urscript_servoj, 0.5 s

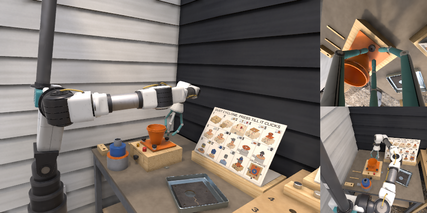R joints 104 16 -101 45 -69 96 -69, 675 -53 157, -23 9 -97, 12 -98 -12, 39, tips 0 -26 199, 23 11 199, -21 14 199. Torso joints 241. Base. Camera -25 -962 579, 55 81 -22, 83 -56 4
servoj([1.8138, 0.2798, -1.7608, 0.7903, -1.1969, 1.6822, -1.2059])
rq_move(199)
set_thumb([0.000, -0.026, 0.199])
set_index([0.023, 0.011, 0.199])
set_middle([-0.021, 0.014, 0.199])
set_torso([0.241])
set_base([0.000, 0.000, 0.0000])

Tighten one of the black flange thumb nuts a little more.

servoj([1.9453, 0.6637, -1.7382, 1.3062, -1.1948, 1.5377, -0.3379])
rq_move(197)
set_index([0.023, 0.012, 0.199])
set_middle([-0.022, 0.013, 0.199])
set_base([0.000, 0.000, 0.0004])
